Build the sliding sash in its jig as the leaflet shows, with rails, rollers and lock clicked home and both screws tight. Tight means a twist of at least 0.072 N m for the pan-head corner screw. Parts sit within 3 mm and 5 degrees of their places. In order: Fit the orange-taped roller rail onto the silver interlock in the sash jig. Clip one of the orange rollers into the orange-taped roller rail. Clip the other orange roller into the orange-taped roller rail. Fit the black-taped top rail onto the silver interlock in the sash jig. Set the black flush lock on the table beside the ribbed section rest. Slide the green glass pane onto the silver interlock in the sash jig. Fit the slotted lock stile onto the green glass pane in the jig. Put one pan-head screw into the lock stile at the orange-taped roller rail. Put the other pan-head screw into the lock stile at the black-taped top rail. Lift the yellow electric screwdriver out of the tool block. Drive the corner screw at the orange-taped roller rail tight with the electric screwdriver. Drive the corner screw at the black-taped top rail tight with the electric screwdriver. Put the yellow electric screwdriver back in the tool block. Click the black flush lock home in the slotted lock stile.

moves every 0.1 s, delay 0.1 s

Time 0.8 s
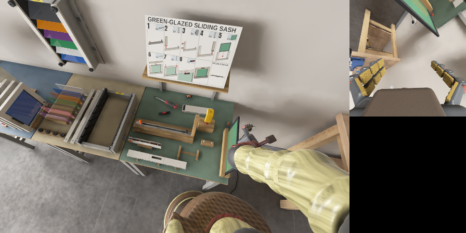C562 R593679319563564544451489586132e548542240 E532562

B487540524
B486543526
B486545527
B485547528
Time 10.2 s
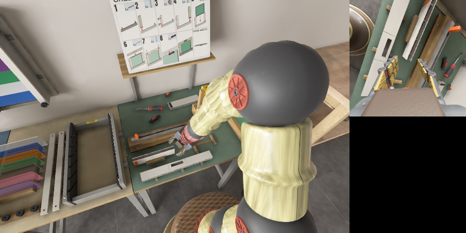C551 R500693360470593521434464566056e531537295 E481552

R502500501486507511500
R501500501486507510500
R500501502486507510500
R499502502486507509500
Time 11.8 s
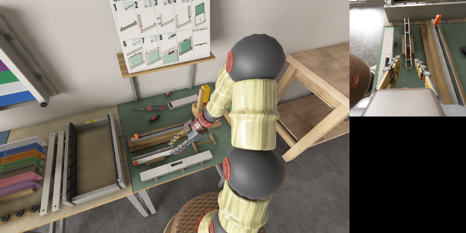C551 R497699362436574479468499595044e541552331 E481552

R494504499
R490509497500499500500
R488512496
R488513496
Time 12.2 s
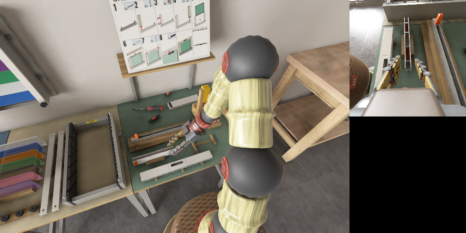C551 R494702361436574478467499594044e539554333 E481552

R489511496
R492508496
R496504497
hold
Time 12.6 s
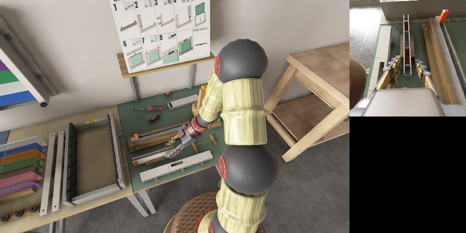C551 R490707360437574478467499594044e536557336 E481552

hold
R501498499500500500460
R500498500500500500460
R500498500500500500460
hold
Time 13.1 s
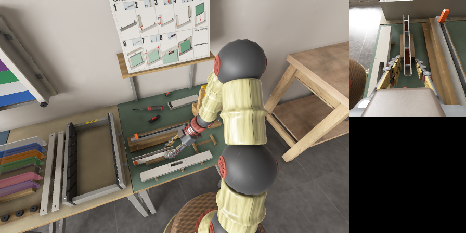C551 R490707360436574479467499594041e536558336 E481552

R500499499500500500461
hold
hold
hold
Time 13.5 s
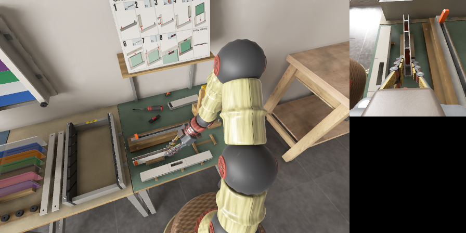C551 R490707360437574478467499594018e536558337 E481552

hold
hold
R501497499
R500487499
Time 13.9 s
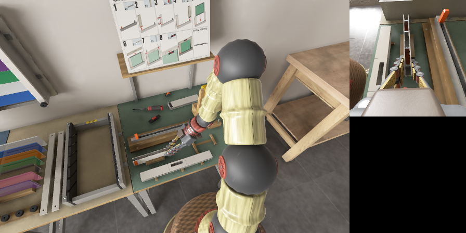C551 R490707360437574478467499594018e536558337 E481552

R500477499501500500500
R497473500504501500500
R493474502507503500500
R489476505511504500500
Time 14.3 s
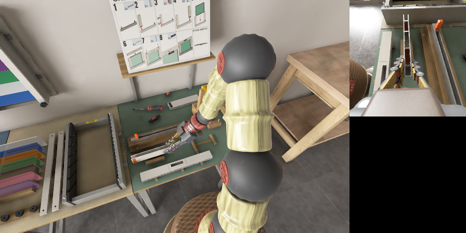C551 R489698360437575483468495595018e535552330 E481552

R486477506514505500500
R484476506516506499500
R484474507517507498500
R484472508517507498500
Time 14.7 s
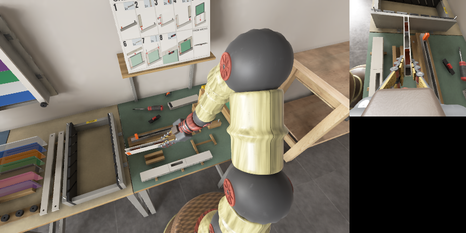C551 R482688364437578505476475594018e533542315 E481552

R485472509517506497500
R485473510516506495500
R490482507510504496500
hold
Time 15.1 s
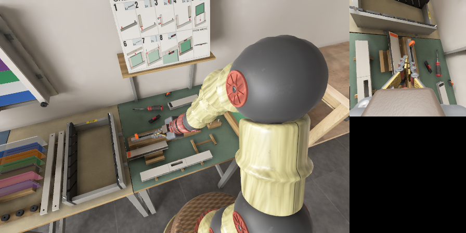C551 R475677368444577529482454587000e530535296 E481552

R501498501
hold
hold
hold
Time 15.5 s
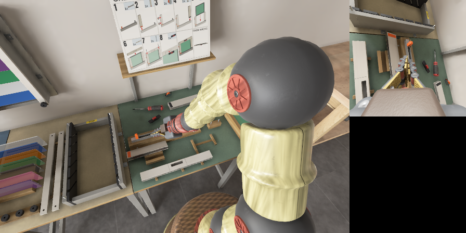C551 R475676368444577530482454587000e530535293 E481552

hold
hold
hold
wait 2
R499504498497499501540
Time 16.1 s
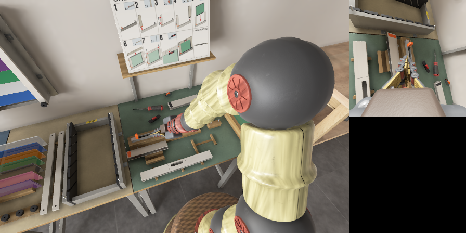C551 R475676368444577530482454587000e530535293 E481552

R496510497493498501540
R494516497489498501540
R492518496486497502540
R492519494484496502540
